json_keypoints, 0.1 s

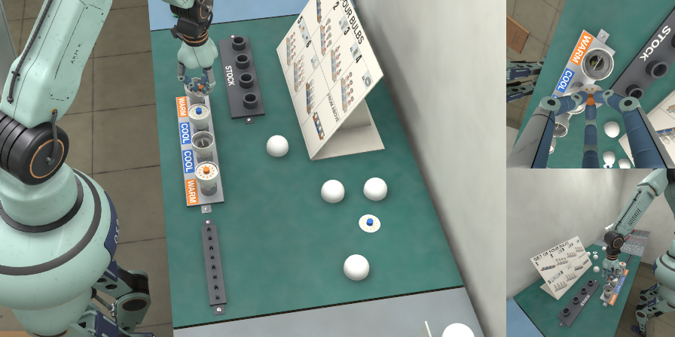R 323 358 125, 0 -1 -100, 100 2 0, 11, tips 0 -13 146, 12 6 146, -11 7 147. Base. Camera 308 -819 1265, 7 62 -78, 99 -14 -2
{"arm": {"points": [323.5, 359.2, 244.7, 308.0, 357.7, 124.7, 338.5, 358.5, 124.7], "thumb": [0.0, -13.3, 146.4], "index": [11.5, 6.4, 146.3], "middle": [-11.4, 6.9, 146.5]}, "base": [0.0, 0.0, 0.000]}

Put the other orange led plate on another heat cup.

{"arm": {"points": [315.0, 398.8, 236.7, 304.7, 398.3, 116.7, 324.7, 398.8, 116.7], "thumb": [0.0, -7.4, 144.0], "index": [5.1, 2.6, 143.0], "middle": [-4.9, 2.9, 143.1]}}
